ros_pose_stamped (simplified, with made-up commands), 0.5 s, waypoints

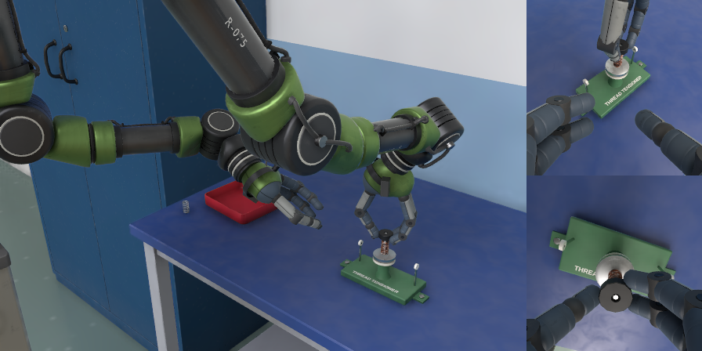R 590 -153 111, 1 0 -100, 50 -86 1, 18, tips 0 -19 144, 12 16 145, -12 17 146. L 489 -60 152, 59 -52 -62, -66 -75 0, 34, tips 0 26 146, 12 -25 146, -12 -25 146. Base. Camera -198 -751 708, 57 69 -44, 76 -65 -3
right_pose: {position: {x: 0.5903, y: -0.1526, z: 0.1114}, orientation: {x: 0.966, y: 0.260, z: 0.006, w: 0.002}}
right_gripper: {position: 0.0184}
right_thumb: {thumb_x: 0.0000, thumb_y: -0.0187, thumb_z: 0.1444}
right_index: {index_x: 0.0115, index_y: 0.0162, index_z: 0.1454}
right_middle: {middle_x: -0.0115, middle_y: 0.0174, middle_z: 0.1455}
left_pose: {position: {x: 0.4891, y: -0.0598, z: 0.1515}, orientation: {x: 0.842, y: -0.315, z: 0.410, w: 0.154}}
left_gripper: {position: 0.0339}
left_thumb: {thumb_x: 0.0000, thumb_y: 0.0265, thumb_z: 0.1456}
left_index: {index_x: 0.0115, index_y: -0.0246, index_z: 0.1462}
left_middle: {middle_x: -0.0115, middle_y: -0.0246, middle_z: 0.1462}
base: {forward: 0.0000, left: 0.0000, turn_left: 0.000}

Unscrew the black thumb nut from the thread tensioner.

right_pose: {position: {x: 0.5890, y: -0.1525, z: 0.1118}, orientation: {x: 0.992, y: 0.126, z: -0.001, w: 0.000}}
right_gripper: {position: 0.0257}
right_thumb: {thumb_x: 0.0000, thumb_y: -0.0217, thumb_z: 0.1445}
right_index: {index_x: 0.0115, index_y: 0.0191, index_z: 0.1454}
right_middle: {middle_x: -0.0115, middle_y: 0.0205, middle_z: 0.1455}
left_pose: {position: {x: 0.4890, y: -0.0600, z: 0.1516}, orientation: {x: 0.842, y: -0.315, z: 0.410, w: 0.154}}
left_gripper: {position: 0.0342}
left_thumb: {thumb_x: 0.0000, thumb_y: 0.0259, thumb_z: 0.1450}
left_index: {index_x: 0.0115, index_y: -0.0246, index_z: 0.1463}
left_middle: {middle_x: -0.0115, middle_y: -0.0246, middle_z: 0.1463}
base: {forward: 0.0001, left: -0.0001, turn_left: 0.000}
